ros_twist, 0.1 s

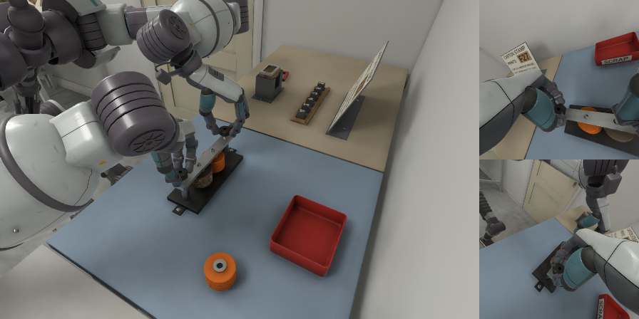R 703 -95 955, 0 1 -100, -28 96 1, 22, tips 20 37 153, 34 79 155, 9 79 154. L 702 89 953, 0 0 -100, -82 -58 0, 22, tips 21 -36 153, 34 -79 154, 9 -79 154. Base. Camera 1019 -399 1373, -36 65 -67, 87 49 0

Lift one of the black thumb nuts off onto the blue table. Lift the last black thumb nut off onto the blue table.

right_twist: {linear: {x: 0.000, y: 0.000, z: 0.000}, angular: {x: 0.00, y: 0.00, z: 0.00}}
right_gripper: {position: 0.007}
right_thumb: {thumb_x: 0.000, thumb_y: 0.000, thumb_z: 0.000}
right_index: {index_x: 0.000, index_y: 0.000, index_z: 0.000}
right_middle: {middle_x: 0.000, middle_y: 0.000, middle_z: 0.000}
left_twist: {linear: {x: 0.000, y: 0.000, z: 0.000}, angular: {x: 0.00, y: 0.00, z: 0.00}}
left_gripper: {position: 0.007}
left_thumb: {thumb_x: 0.000, thumb_y: 0.000, thumb_z: 0.000}
left_index: {index_x: 0.000, index_y: 0.000, index_z: 0.000}
left_middle: {middle_x: 0.000, middle_y: 0.000, middle_z: 0.000}
cmd_vel: {linear: {x: 0.000, y: 0.000}, angular: {z: 0.00}}
